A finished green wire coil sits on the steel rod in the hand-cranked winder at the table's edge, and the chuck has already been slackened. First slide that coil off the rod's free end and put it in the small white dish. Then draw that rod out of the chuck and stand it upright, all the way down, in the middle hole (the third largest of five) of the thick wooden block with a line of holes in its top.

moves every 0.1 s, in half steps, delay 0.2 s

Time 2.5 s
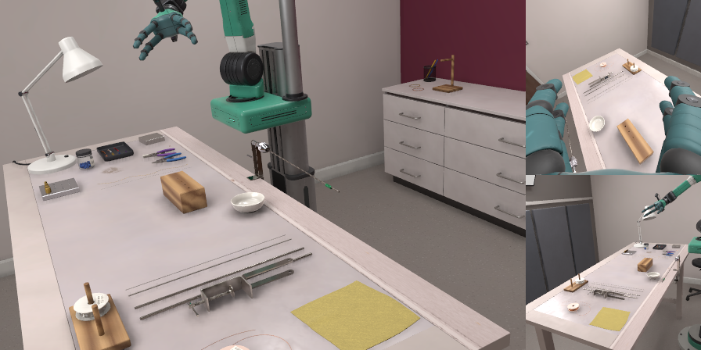C520 R432529606504535407402519503126t518426647i518574647m482574647r482426647e472472716

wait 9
R504502497t500501500i500499500m500499500r500501500
R518514487508494499500t500512500i500488500m500488500r500512500
R537530475516486496500
R557546460522480497500t500511499i500489499m500489499r500511499
R570556450526476497500t500507499i500490499m500490499r500510499
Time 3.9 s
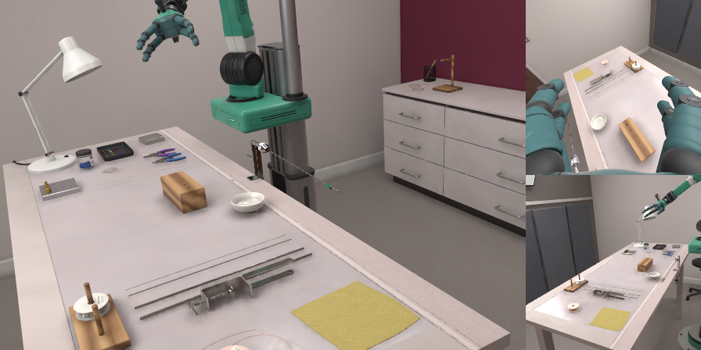C520 R436532603509540409402520500113t518436647i518564647m482564647r482436647e470472714

R579560445530476500500t500506500i500489500m500489500r500511500
R579562445531476502500t500505500i500488500m500488500r500512500
R581560445527478504500t500506500i500488499m500488499r500512499
R580560447525478507500t500507500i500488495m500488495r500512495
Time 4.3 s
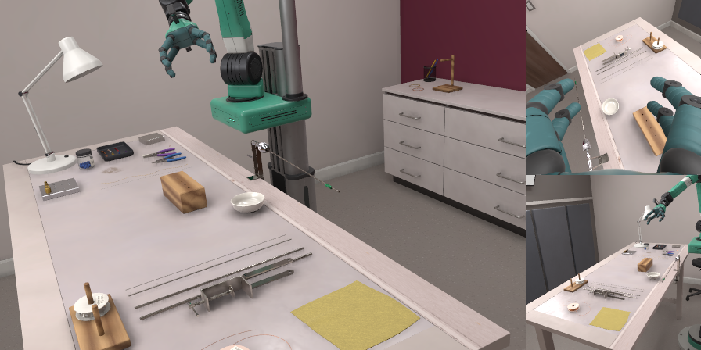C520 R454547592524560423403521486090t518444647i518550647m482550647r482450647e466473702

R580560447521480509500t500508500i500488489m500488489r500512489
R582562447520482511500t500509500i500487485m500487485r500513485
R582562447518484514500t500509496i500489489m500489489r500511489
R582562447516484516500t500509492i500489494m500489494r500511494
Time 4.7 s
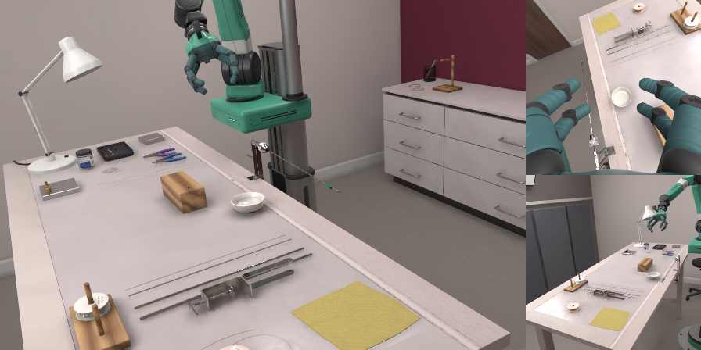C520 R469558582529571436404518477067t518453647i518536637m482536637r482464637e466477687

R582562447512486517500t500509489i500490498m500490498r500510498
R582562447508488515500t500512487i500494499m500494499r500506499
R582562447506488515500t500510491i500495499m500495499r500505499
R582562449504488516500t500508495i500497500m500497500r500503500
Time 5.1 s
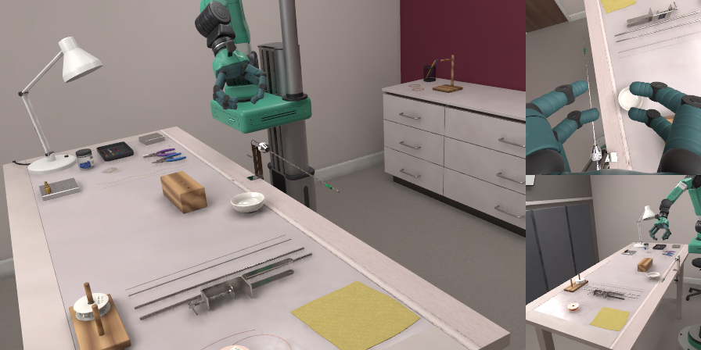C520 R486572571526580446406510469042t518466635i518524631m482524631r482476631e472484671

R584562448502490516500t500506499
R584562448498492516500t500506500
R582562449496492515500
R582564449494492513500t500505499i500496498m500496498r500504498
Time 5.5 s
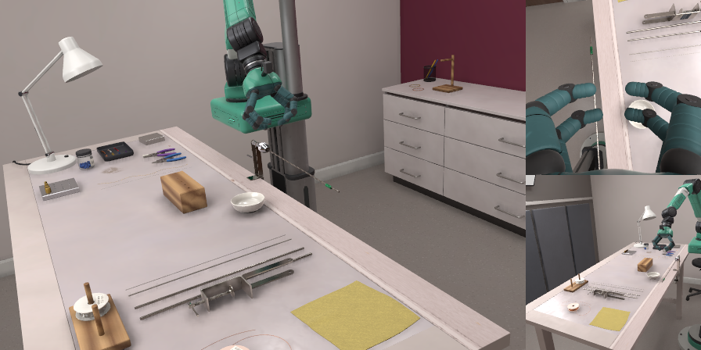C520 R502585560520584450408499462030t518475631i518521631m482521631r482479631e482494657

R580562449491492511500t500502500i500500499m500500499r500499500
R578560451489492510500t500502499i500496498m500496498r500504498
R567552459491494507500t500500501i500502501m500502501r500498501
R548538469493496505500
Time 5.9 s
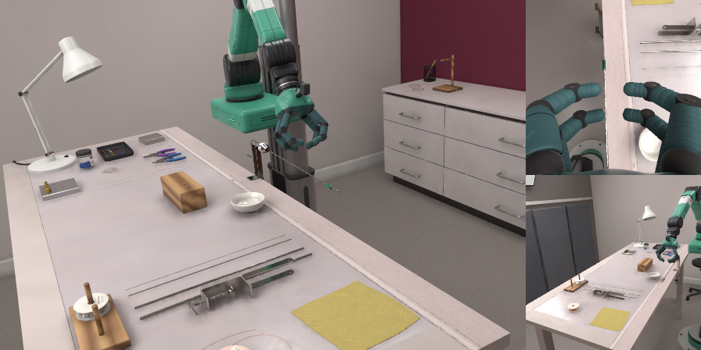C520 R519598550516583447410489457025t518479630i518520629m482520629r482480630e493507646

R526520484
R509506495
R500498500498500498500
hold
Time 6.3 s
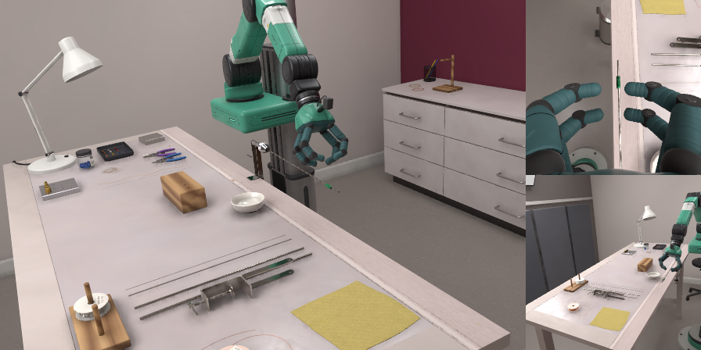C520 R526603545515582444412486456026t518479631i518521630m482521630r482479631e497513642

hold
R505514477
R508528457
R511538444
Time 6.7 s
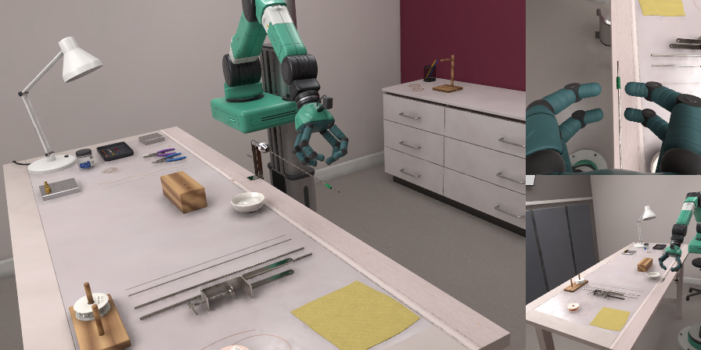C520 R526604544515581444411486456026t518479631i518521630m482521630r482479631e498514641

R509538446
R505534463
R501528480
R499516492
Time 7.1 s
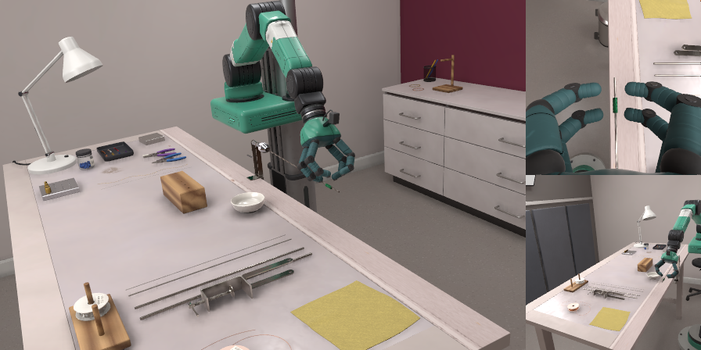C520 R528612534515582444411486456026t518479631i518521630m482521630r482479631e499527634

R498506498
hold
hold
Rt500506500i500495500m500495500r500505500
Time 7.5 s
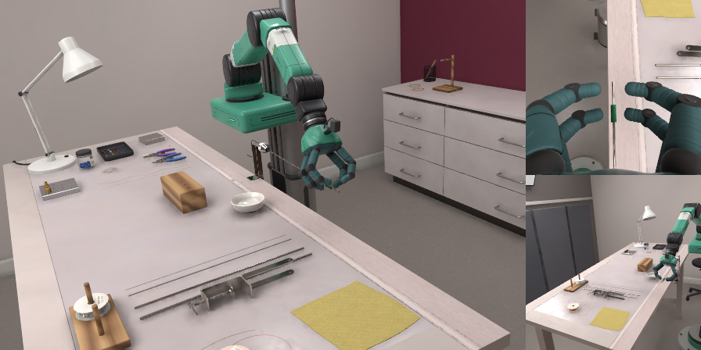C520 R528614533515581444411486456026t518479631i518521630m482521630r482479631e499529633

R500502500
Ri500495500m500495500r500505500
Rt500503500i500495500m500495500r500505500
Ri500495500m500495500r500505500
Rt500502500i500495500m500495500r500505500
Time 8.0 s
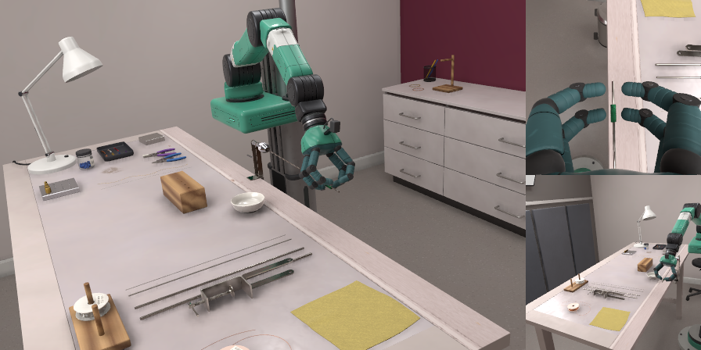C520 R528614533515581444411486456016t518485631i518516630m482516630r482484631e499529633

Rt500503500i500495500m500495500r500505500
Rt500504499i500495500m500495500r500505500
Rt500504499i500495500m500495500r500505500
Rt500504500i500495500m500500499r500500499
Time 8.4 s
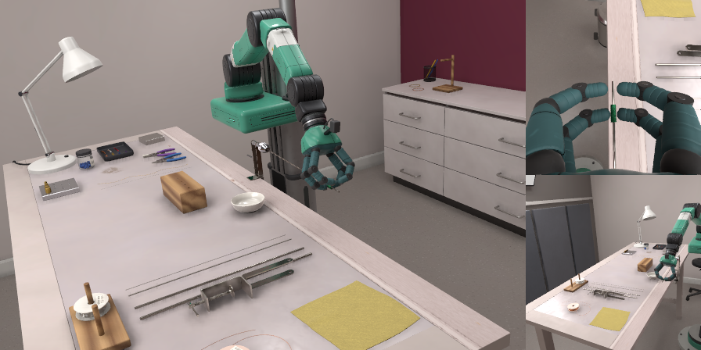C520 R528614533515581444411486456007t518488631i518511631m482511631r482489631e499529633

Rt500504500i500495500m500500499r500500499
Rt500504500i500497500
Rt500500499i500499499m500499499r500501499
Rt500500499i500498498m500497499r500503499
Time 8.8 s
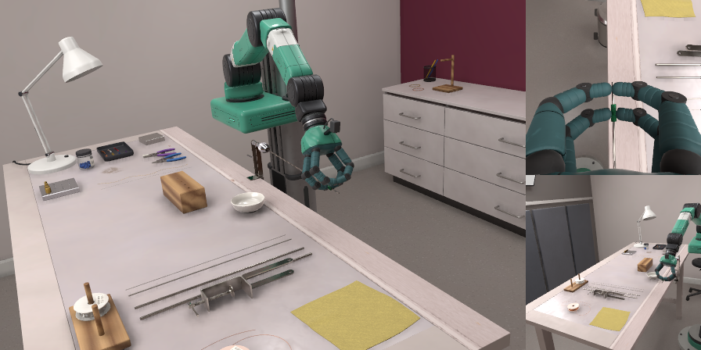C520 R528614533515581444411486456000t518492631i518506631m482510630r482489631e499529633

hold
Rr500503499
R501500496
R509500481
R519502463
R526502450
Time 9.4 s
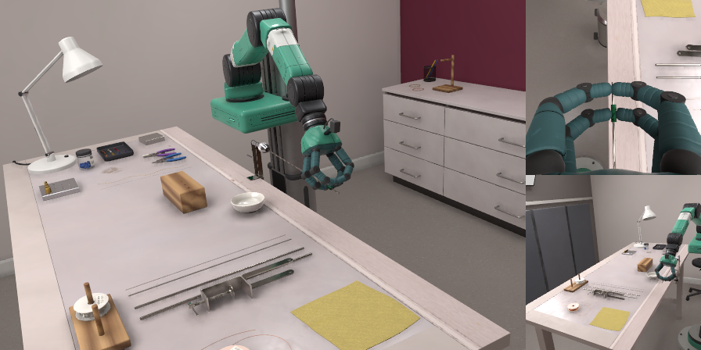C520 R528614532515581444411486456000t518492630i518505630m482510631r482490631e499531632

R525502448
R522502455
R518502465
R511500480
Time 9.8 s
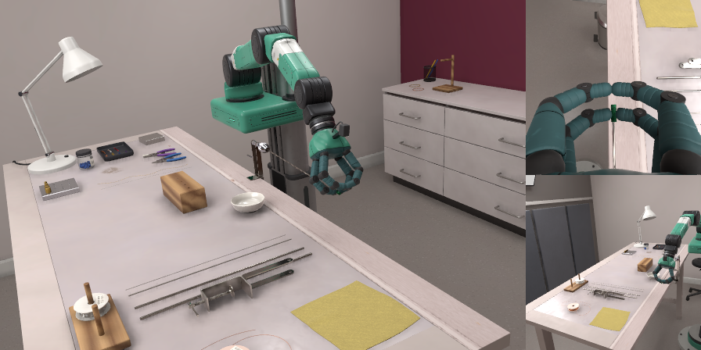C520 R533614522515582444411486456000t518492630i518505630m482510631r482490631e502548627

hold
hold
hold
hold
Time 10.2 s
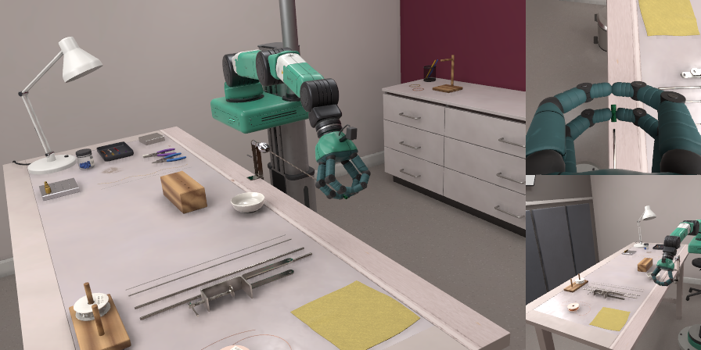C520 R535614519515581444411486456000t518492630i518505630m482510631r482490631e503556626

R496472501
R491446505502502500500
R472444518506504499500
R456468534512506496500
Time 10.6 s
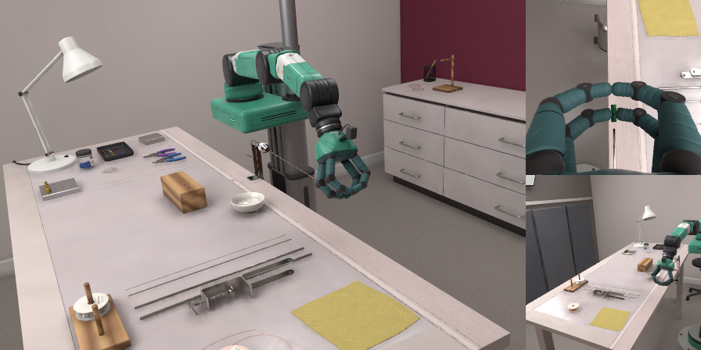C520 R534609519515581444411486456000t518492630i518505630m482510631r482490631e502552626

R441480542511510494500
R430494550509512493500
R425504555505514491500
R415508560501518492500
